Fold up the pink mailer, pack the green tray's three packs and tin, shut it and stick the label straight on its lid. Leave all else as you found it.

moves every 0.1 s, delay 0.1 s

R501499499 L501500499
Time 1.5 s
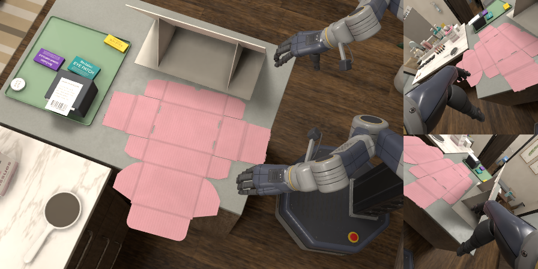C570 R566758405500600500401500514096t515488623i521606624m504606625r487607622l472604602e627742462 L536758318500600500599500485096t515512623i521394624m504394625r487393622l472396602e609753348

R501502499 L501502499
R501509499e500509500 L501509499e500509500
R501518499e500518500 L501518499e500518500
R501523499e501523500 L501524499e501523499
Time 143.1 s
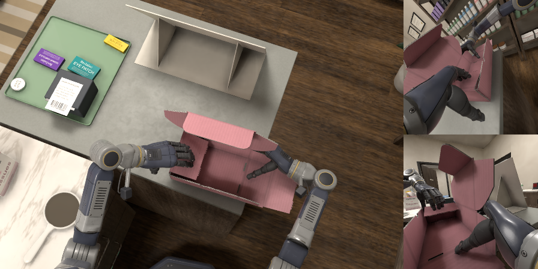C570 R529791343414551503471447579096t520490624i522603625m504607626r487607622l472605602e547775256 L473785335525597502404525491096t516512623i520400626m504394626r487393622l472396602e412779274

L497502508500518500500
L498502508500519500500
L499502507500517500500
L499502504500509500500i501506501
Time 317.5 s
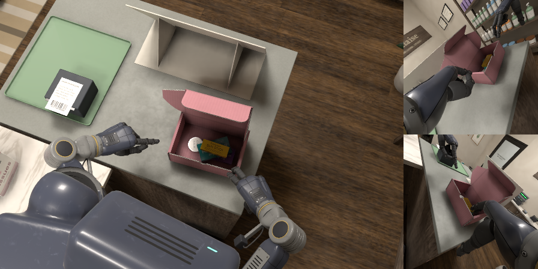C570 R523777314489597522457475587096t515488623i523606624m506606625r490540566l478539559e497754225 L448774346531594515415534460000t532422594i528394624m505460564r490462559l478462555e441759268

R485501507497499498500 L492500518502498496500i500496497
R475503513495499497500e510504499 L487500532504498493500i500496497
R471503516494498497500e516507503 L484501538504498492500i501496497
R475505514495498497500e517508505 L486501539504498493500i501496497
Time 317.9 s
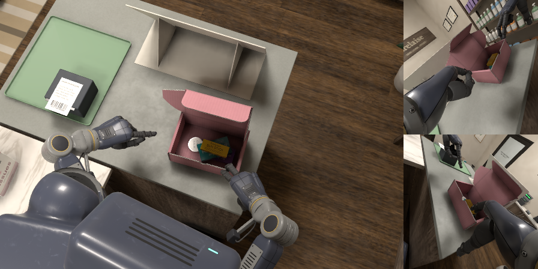C570 R515778318492598516454482587096t515488623i523606624m506607625r490540566l478539560e501756225 L445775356537591519419542459000t533422594i528394624m505460564r490462559l478462555e439762280

R486509507497499498500e508503502 L492499538503500494500i501496497
R496513501 L498498538503502496500i501496497
R500515498 L505497538502505498500i500496497
R501514498 L510497538501507500500i500496497
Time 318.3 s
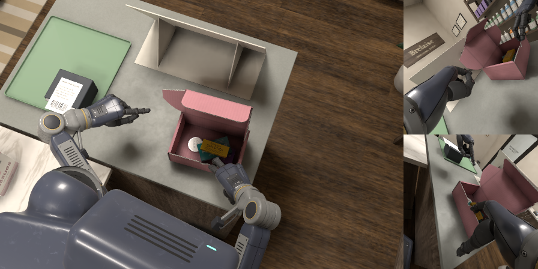C570 R510782321494599512453486587096t515488623i523606624m506608625r490540566l478539560e502756225 L442775374545587522422550462000t532422594i528394624m505460564r490462559l478462555e435762297

R500512498 L513496538500508500500i500496497
Rm501496501 L513497534500507500500i501496497
Ri500495502m502494502 L507498520i501496497
Ri501494502 Li501497497
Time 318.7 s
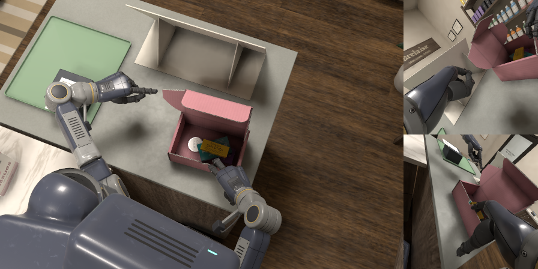C570 R511783321492598516453483587096t515488623i523610623m505610624r490540566l478539560e501755224 L448773389548586516419550471000t532422594i528394624m505460564r490462559l478462555e433759311

Rm502493502
Ri500493502 L500500499i500503500
Rm502493502 L506500499500501500500i500498499
Ri500492503m502492502 L522501497500504500500
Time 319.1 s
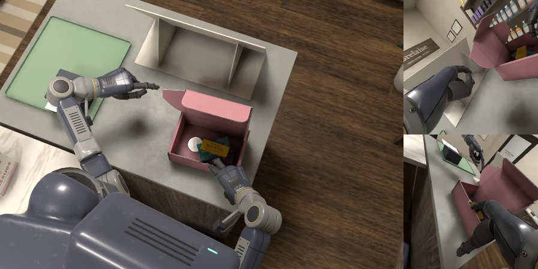C570 R511783321492598516454482587096t515488623i524609623m506609625r490540566l478539560e501755224 L448773389547586517419550471000t532422594i529393622m505460564r490462559l478462555e433759311

Ri500491503 L529501492500505500500
Ri500490503m502492501 L515499479501504499500
Ri499489503m502492501 L498499469501502498500
Ri499488503 L494500467501501497500
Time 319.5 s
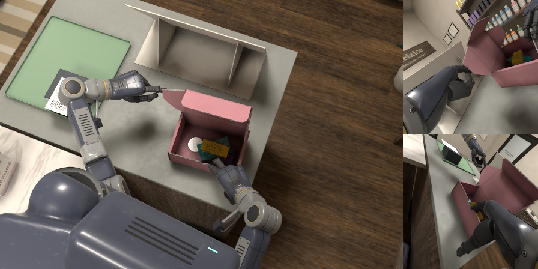C570 R510783322492598516454482587096t515488623i524607623m506607625r490540566l478539560e501755224 L456773383549586515417551476000t532422594i528390622m505460564r490462559l478462555e435761304

Ri499488503 L499502468501501496500
Ri499487504m501493501 L506503470501500495500
Ri498486504 L514504472502499493500
L522504476503497492500i502500500
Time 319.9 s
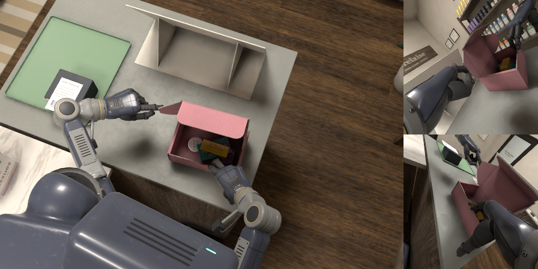C570 R510782321491598516453481587096t515488623i524605624m506605626r490540566l478539560e501755224 L456774370555582516421557477000t532422594i527391622m505460564r490462559l478462555e437762290

Rm501495500 L527503480503496492500
L531501487502495494500i503498499
Rm502496500 L533500496502494495500i503497499
L532500504502494496500i503497498
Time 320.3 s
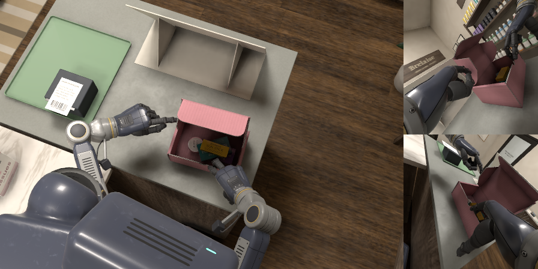C570 R510782321491598516453481586096t515488623i524604625m506605625r490540566l478539560e501755224 L468775363561575523429566473000t532422594i528392622m505460564r490462559l478462555e437761274

Rm502496501 L530500510501494497500
Rm502496501 L526500515501495498500
Ri498487503m502497501 L522502517501495498500
L517503519502495498500i500499500
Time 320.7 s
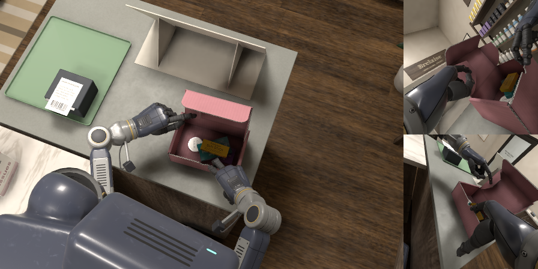C570 R510782321491598516453482587096t515488623i524605625m506606625r490540566l478539560e501755224 L480775367563572529435569469000t532422594i530391621m505460564r490462559l478462555e436761273

L514505520501496499500
L511507521i499499500
L506506515500499500500
L496499493500500501500i498500500
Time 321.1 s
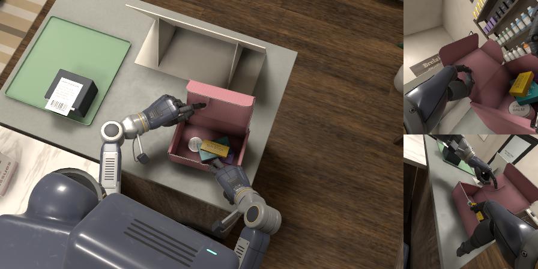C570 R510782321491598516453482587096t515488623i524605624m506606625r490540566l478539560e501755224 L485777376563571533438571467000t532422594i531389621m505460564r490462559l478462555e435762278

L485493474500502502500
L476494469499505502500i497501501
L469497473498507503500
L463500483498508504500i498501501
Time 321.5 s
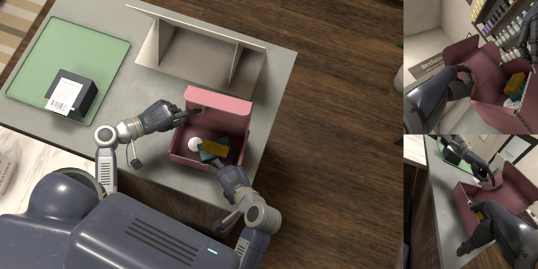C570 R510783321491598516453481586096t515488623i524606624m506606625r490540566l478539560e501755224 L478775366563572529435569470000t532422594i529389621m505460564r490462559l478462555e436760271

L459501495498508505500
L459499508497508506500i500501500
Rm501497500 L465497513497506506500i501500500
L480498509498503504500i501500500
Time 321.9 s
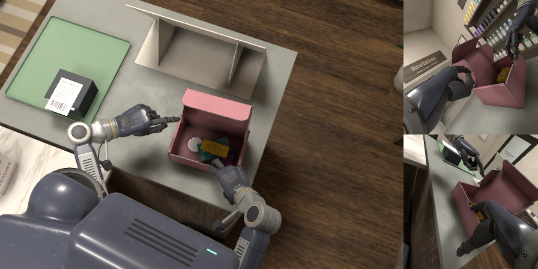C570 R510782321491598516453482587096t515488623i524605624m506606625r490540566l478539560e501755224 L461775365560577521427564476000t532422594i528390621m505460564r490462559l478462555e437762285

hold
hold
hold
R501508498m502497501 L500498503499501501500
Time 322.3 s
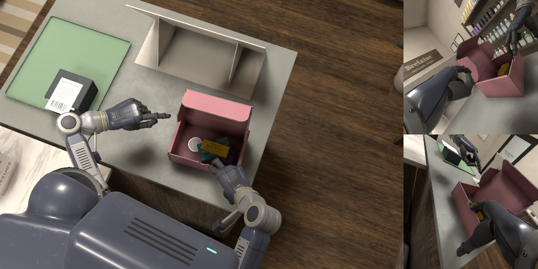C570 R510782321491598516453481587096t515488623i523606624m506606625r490540566l478539560e501755224 L458774366559579519425562476000t532422594i528390621m505460564r490462559l478462555e437762287

R501497499 L502491519499501503500
R499487497 L504482536499502505500
R486486488 L505478543498503506500e491494548
R473491478i501508498m499501500 L505479539498503506500e491491545
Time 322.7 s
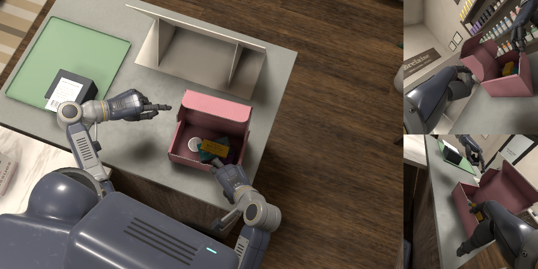C570 R509779321493599513453485587096t515488623i522593627m508604626r490540566l478539560e501755223 L459770377555582516421557477000t532422594i528390621m505460564r490462559l478462555e435761302

R479496481i502512497m499502499 L501486522499501504500
R492498491i502512497m499503499
L501499498
Rm499501500
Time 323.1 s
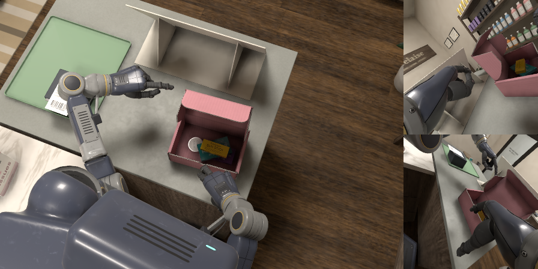C570 R502777315494599512453486587096t515488623i524604625m507606625r490540566l478539560e496751218 L459765385551585513418553478000t532422594i528390621m505460564r490462559l478462555e434759309

hold
hold
Rt505503501i500503499
Rt533524502i500508497m500508499r500499505l501500501
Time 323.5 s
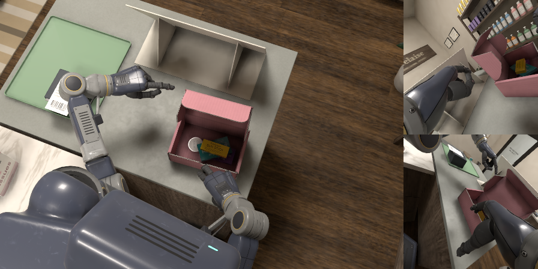C570 R502778315494599512453487587096t515488623i524606624m506606625r490540566l478539560e496752218 L460765386551585514418553478000t532422594i528390621m505460564r490462559l478462555e434759309

Rt557554489i501523487m500521495r499509535l500501516
Rt554581469i502531478m499536486r494551554l492522540
Rt518590453i502528477m498533483r493595533l482563537
Rt488568460m498521487r494596498l481578513
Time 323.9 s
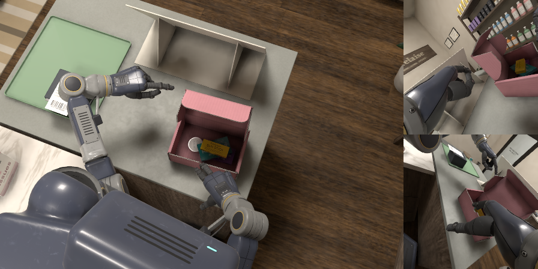C570 R502778315494599512453487587068t578549607i525630611m506635617r488563614l477546589e496752219 L459765386551585514418553478000t532422594i528390621m505460564r490462559l478462555e434759309

Rm499512489l485560490
Rt486513493i501500500m500505495l495525487
Rt494499505i502498502m500478514r500495504l498504496
Rt492489513i502485512m500420517r503446522l503477512
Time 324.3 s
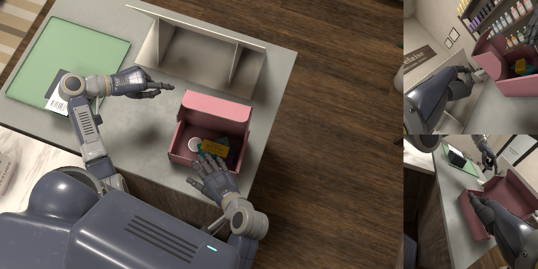C570 R502778315494599512453487587028t560601576i526638604m504651604r483643599l458618590e496752219 L459765386551585514418553478000t532422594i528390621m505460564r490462559l478462555e434759309

Rt484483517i503482513m501393479r506403498l514435506
Rt478482512i502478513m501417443r507407457l519423474
Rt481487506i501486506r505446441l514444456
Rt489496500i500494502r502487460l507481458
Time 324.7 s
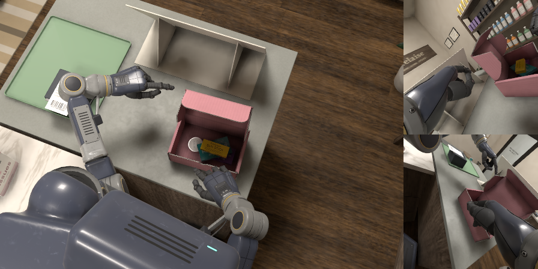C570 R502778315494599512453487587000t540584594i529613621m505540580r490540587l473543586e496751218 L459765386551585514418553478000t532422594i528390621m505460564r490462559l478462555e434759309

Rt496497501i499495501m500501493l503499484
Rt499499499i500502498m500500498r500501494l502501495
R495504501504501502500t500499500i501504498l501501497 L502497499497501501500
R486513504511501506500i501505497m500500499 L505494501491503502500
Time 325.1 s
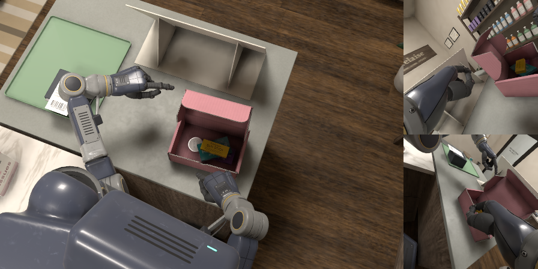C570 R502778316493599513453486587000t533579594i528605625m505540565r490537561l478537557e495751217 L459765386551585513418553478000t532422594i528390621m505460564r490462559l478462555e434759309

R481520505515501508500t500499500i501504497 L507492502486505502500
R480522506517502508500i501504497 L508492502485506502500
R480522507517502509500 L508492501485505503500
R480521507517502509500i500504497 L508492501485505503500
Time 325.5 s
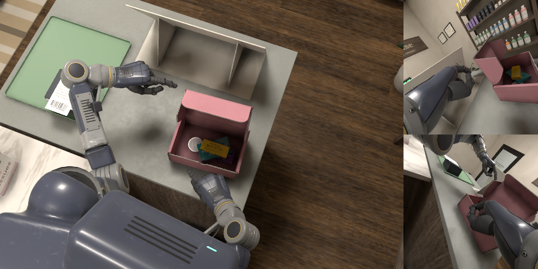C570 R493786319482592534458461582000t533578595i528606624m505540564r490537559l478538555e494746208 L462762386549587492415545474000t532422594i528390621m505460564r490462559l478462555e433755320

R485522509517502508500i500504497e521507492 L509493501485505503500
R492523511516501508500i500504497e512509505 L508493500486505502500
R498521514514501507500i501504497e501510516 L512494496488504502500e497494512
R502516517511501505500i501504497e501511520 L522495488493502501500e500502497
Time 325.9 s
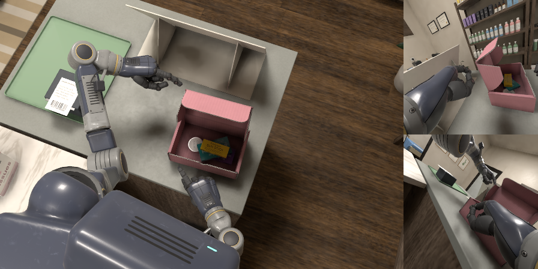C570 R487796325473579555466439571000t533578594i528606624m505540564r490537559l478538555e499749209 L466759386544585469411536472000t532422594i528390621m505460564r490462559l478462555e433751327

R503510515508500503500i501504497 L524496481e505508485
R502503506504500502500 L512498474502499502500e504512478
R501499500i500504497 L499501470504498503500
Ri500504497 L492504470504498503500
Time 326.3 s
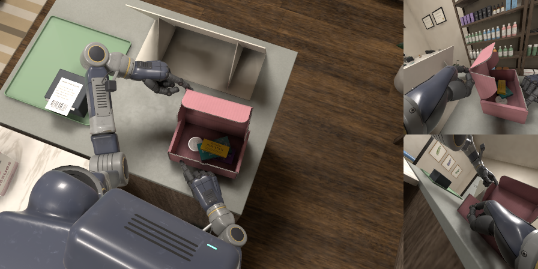C570 R488799330470572562469431565000t533578594i529606624m505540564r490537559l478538555e500752214 L472759377541585468410532471000t532422594i528390621m505460564r490462559l478462555e434756318

Ri500504497 L492507471504498504500
Ri500504497 L493510473504498505500
Ri500504497 L494514475504498505500i501502500
Ri500505496 L494517477504498505500i501503501
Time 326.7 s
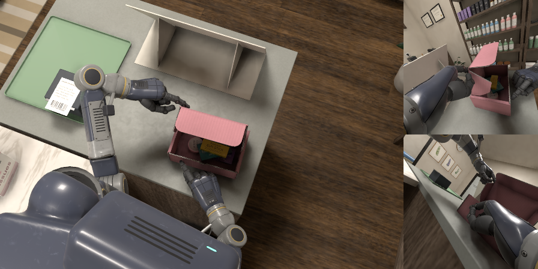C570 R488799330470572562469431565000t533578594i528606624m505540564r490537559l478538555e500752214 L469762366537589475409529469000t532422594i528387620m505460564r490462559l478462555e434760305

L495519478505497506500i501505502
Ri500505495 L495521479506495506500i501505502
L496519482506495505500i500506502
R500500499i500501498 L498510490i500506502
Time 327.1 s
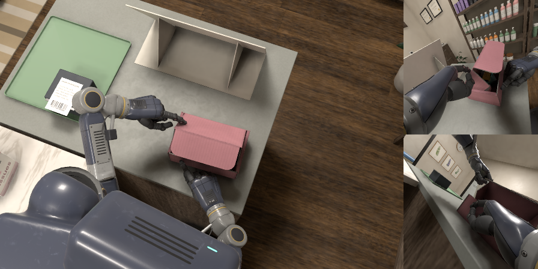C570 R488799330470572562469431565000t533578594i529610620m505540564r490537559l478538555e501752214 L466771357532594484410525465000t532422594i530388620m505460564r490462559l478462555e436762290

Li499506502
Ri500497502
Ri500498502 Li499506502
R503497493499500499500i500499502
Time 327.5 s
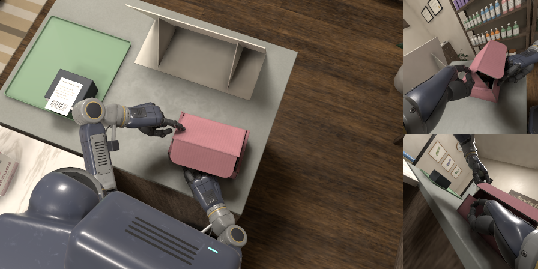C570 R488799330470572562469431565000t533578594i529609620m505540564r490537559l478538555e500752214 L466772356531594487410524465000t532422594i530389621m505460564r490462559l478462555e436762289

R511493479496500497500i500499501 Li498506502
R518489467492500496500i500501501
R521487462490500496500i500501500 Li498505502
R521482467490499495500 Li498505502
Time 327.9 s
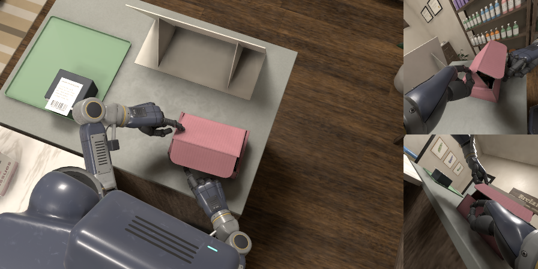C570 R494796320473578556466438571000t533578594i529609621m505540564r490537559l478538555e498746204 L466772356531594486410524465000t532422594i529390621m505460564r490462559l478462555e436762289

R520472478489499494500e495488487
R519464488488498494500e495495497 Li498505502
R519460495488498494500e499504507
R519461503489497494500e509517520
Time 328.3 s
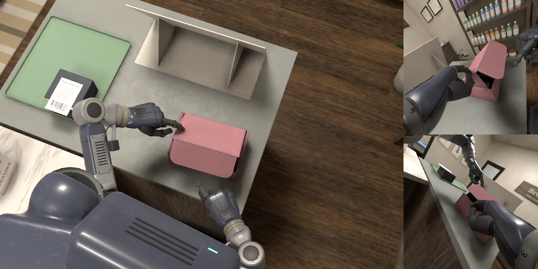C570 R502783311479588542460453579000t533578594i529610621m505540564r490537559l478538555e496744202 L466772356531594487410524465000t532422594i528391621m505460564r490462559l478462555e436762289

R520466515491494495500
R518475520493493497500
R510488512 Li500504502
R502497502499499500500
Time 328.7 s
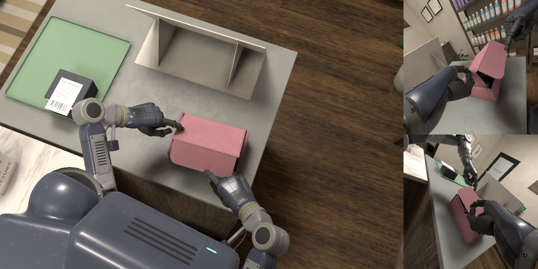C570 R510771317482594530451466580000t533578594i529610621m505540564r490537559l478538555e507755216 L466772356531594487410524465000t532422594i528391622m505460564r490462559l478462555e436762289

R499499498
L499500498501500500500i500503501
Li500503501
Li501502501
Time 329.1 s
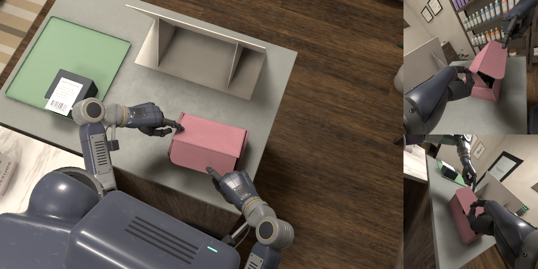C570 R510771317482594529451466580000t533578594i529610621m505540564r490537559l478538555e507755216 L466772356531594487410525465000t532422594i528392622m505460564r490462559l478462555e436762289

R500502501
R500507504 L500501498i500503501
R501510506 L500501497500501501500i500502500
R502509508500501500500 Li500501499
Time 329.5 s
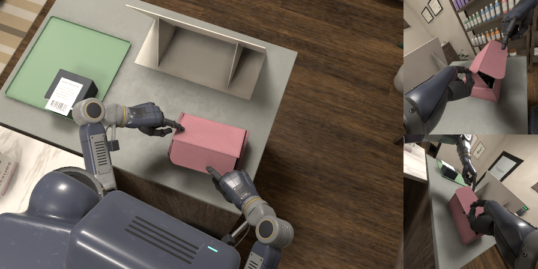C570 R510773318482594529451466580000t533578594i529610621m505540564r490537559l478538555e508756217 L466773356531594487410525465000t532422594i529392623m505460564r490462559l478462555e436762289

R503507508 Li500502500
R502506507 Li501501500
R502506505
R502506505 Li501500500
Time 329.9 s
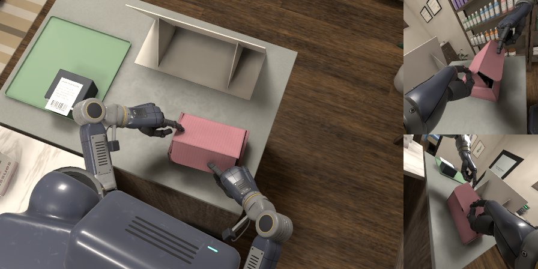C570 R511776322482594529451466581000t533578594i530610621m505540564r490537559l478538555e510757219 L466773356530594487409524465000t532422594i528392622m505460564r490462559l478462555e436762289

R502506505i499500500
R502505506
R502505506
R501505503i498500501 L500500498i500499500
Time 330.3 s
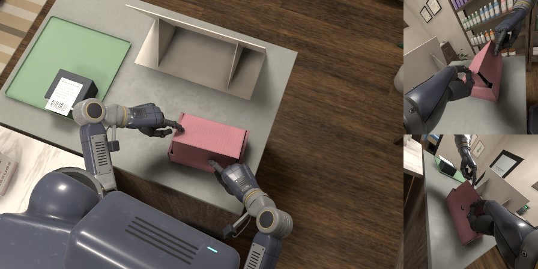C570 R512778325482594529451466580000t533578594i530610621m505540564r490537559l478538555e512758221 L466773356530594487409524465000t532422594i529391622m505460564r490462559l478462555e436762289

R500506501 L499501497501499500500
R500505500 L499502497
R500504499i499501500 L501502496501499500500
R500506498 L504503495502499501500
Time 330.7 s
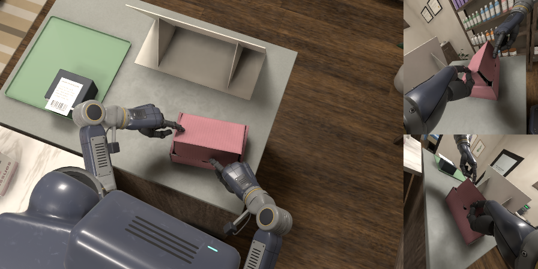C570 R513781326482594529451466580000t533578594i529610622m505540564r490537559l478538555e512758221 L466773355530595488410525465000t532422594i529389621m505460564r490462559l478462555e436762286

R501505493i499501499 L507505493502499501500i501502501
R502498480 L510506491502499502500
R508490470500499500500i500499500 L512506491502498502500i501504501
R521489469501499500500i501499500 L513507491502498502500
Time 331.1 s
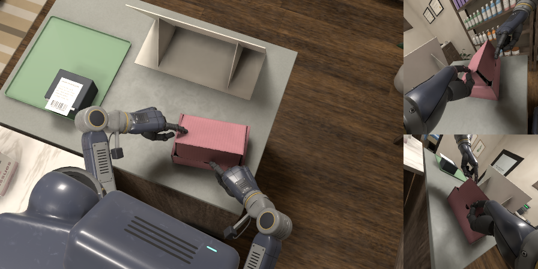C570 R513781320482594529451466580000t533578594i528611621m505540564r490537559l478538555e507755216 L468774353530595492411526463000t532422594i529386620m505460564r490462559l478462555e436762280

R532491474501498501500 L511508492i500506502
R539492479501497502500 L507507495
R537493485502498501500 Li500507503
R521497493501499501500 Li500508503
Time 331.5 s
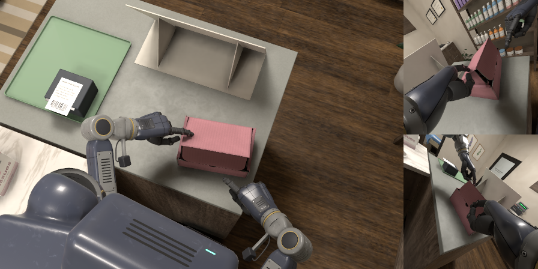C570 R527777309480593531450463578000t533578594i529610621m505540564r490537559l478538555e505756219 L471775351531595495412527462000t532422594i529384618m505460564r490462559l478462555e436762277

Li500509504
hold
L501505497i500510504
R494500503500499499500 Li500511504
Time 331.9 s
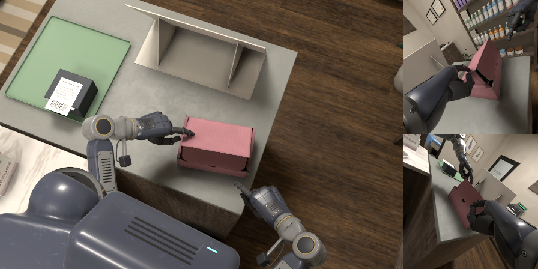C570 R530776308479593531449462578000t533578594i529610621m505540564r490537559l478538555e506756220 L472775351532595495412527462000t532422594i529385619m505460564r490462559l478462555e436762277

R477502513499498499500 Li500515506
R461505520498497499500e503499493 Li500515506
R455505523498496499500 Li500513505
R457505523499497499500 Li500515505
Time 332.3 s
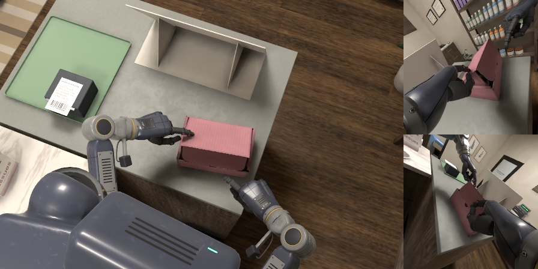C570 R518778315479594529446465577000t533578594i529610621m505540564r490537559l478538555e509757218 L472775351532595495412528461000t532422594i529386620m505460564r490462559l478462555e436762277

R464506522500498499500 L501506497499501504500
R473507521 L501506497i500516505
R483506518 Li500517505
R491505514
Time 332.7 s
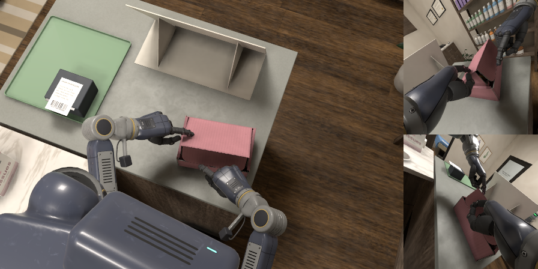C570 R504781324480594527444466575000t533578594i529610621m505540564r490537559l478538555e515759221 L472775351531595496412527461000t532422594i529387620m505460564r490462559l478462555e436762277

R497504511 Li499518505
R501503508
hold
R501500501 Li499511502
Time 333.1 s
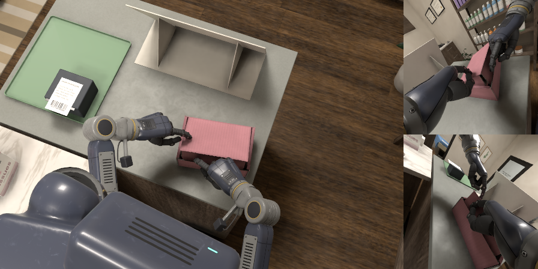C570 R503783329479594527443466575000t533578594i530608622m505540564r490537559l478538555e518760223 L472776351530595495411526461000t532422594i528398624m505460564r490462559l478462555e436762276

Ri498503499
Ri498504499 Li499508502
hold
Ri498504499 Li500503501
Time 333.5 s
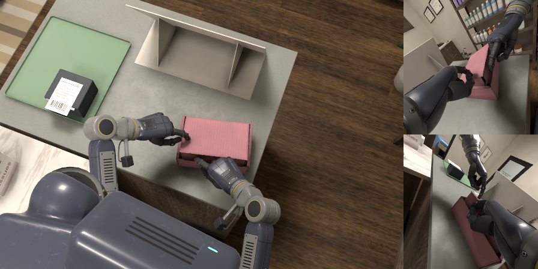C570 R503783329480594527443466575000t533578594i530608622m505540564r490537559l478538555e518760223 L472776351529596495411525462000t532422594i527402625m505460564r490462559l478462555e436762276

R501499499 Li501500500
R509495490500498500500i497505498 Li501499500
R521490480500495500500 Li501498500
R532490476500494501500i499501499 L502507493503496500500i501497499
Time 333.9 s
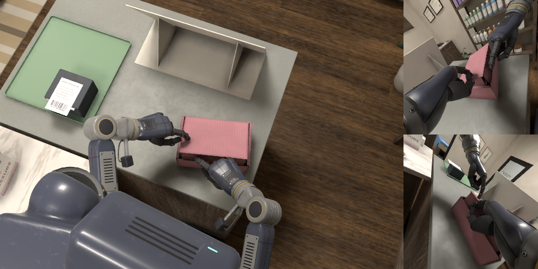C570 R506781326479594527442466574000t533578594i527612621m505540564r490537559l478538555e516759223 L472776351529596494411525462000t532422594i528400625m505460564r490462559l478462555e436762276

R539491477500495501500i502498501 L505515486506492500500i501496499
R544492480501496501500 L505518485507492501500i501495499
R548493484 L503517489507493502500i501495499
R549493486500498501500i500499500 L501515494505496502500i501496499
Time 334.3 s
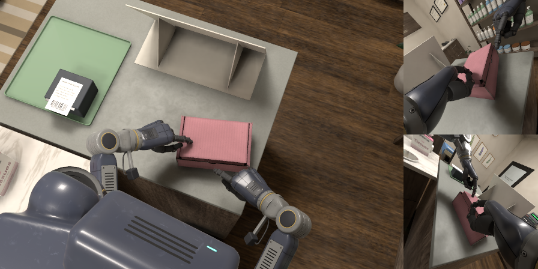C570 R523777317476593527437464569000t533578594i529611621m505540564r490537559l478538555e516760227 L473782347529596505415528455000t532422594i529394623m505460564r490462559l478462555e437757260

R548493487500498501500 L501513498502498502500
R533496492500498501500 L501509499i500498499
R513498497500499501500 L500506499i500499499
Li500501499
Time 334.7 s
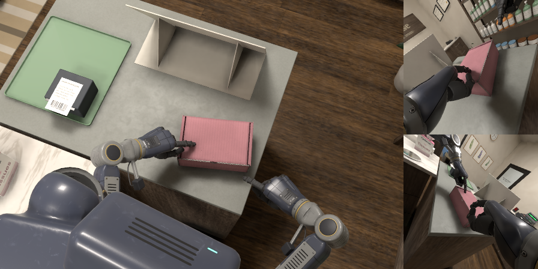C570 R539775313474593527436462567000t533578594i529610621m505540564r490537559l478538555e521762234 L474786346528596509416529453000t532422594i529387621m505460564r490462559l478462555e437756257

R499500499
hold
Li500501500e505500501
Li499502501e512500501
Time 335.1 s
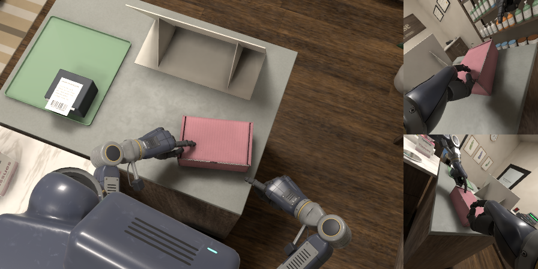C570 R539775313474593527437462568000t533578594i529610621m505540564r490537559l478538555e521762234 L473786346528596509416529453000t532422594i530386619m505460564r490462559l478462555e438756257

Le514500502
Li499503502e514500502
Li499505503e515499502
Le515499503
